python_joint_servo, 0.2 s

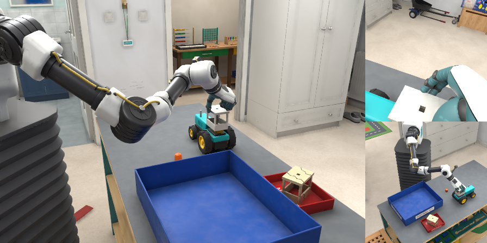R joints 16 50 90 38 -61 56, 542 -524 176, 32 32 -89, 70 -71 -1, 54, tips 16 11 124, 24 80 125, 6 80 125, -10 43 56, -22 42 51. Torso joints 341. Base. Camera -516 -861 561, 85 39 -37, 41 -91 -2
arm.servo_j([0.285, 0.867, 1.573, 0.659, -1.072, 0.983])
arm.gripper.move(0.054)
arm.move_thumb(0.016, 0.011, 0.124)
arm.move_index(0.024, 0.080, 0.125)
arm.move_middle(0.006, 0.080, 0.125)
arm.move_ring(-0.010, 0.043, 0.056)
arm.move_little(-0.022, 0.042, 0.051)
torso.move(0.341)
base.move(0.000, 0.000, 0.000)

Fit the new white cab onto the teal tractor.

arm.servo_j([0.279, 0.860, 1.569, 0.652, -1.063, 0.975])
arm.gripper.move(0.039)
arm.move_thumb(0.017, 0.030, 0.122)
arm.move_index(0.023, 0.071, 0.124)
arm.move_middle(0.006, 0.072, 0.123)
arm.move_ring(-0.010, 0.042, 0.056)
arm.move_little(-0.021, 0.042, 0.051)
